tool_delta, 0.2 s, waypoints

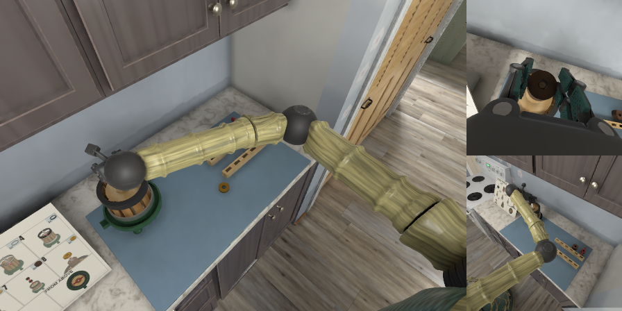R -361 626 467, -54 64 55, 70 -2 71, 49. Base. Camera 923, 0 78 63, 100 0 0

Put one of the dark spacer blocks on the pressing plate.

R480500517500500500490 B500500500
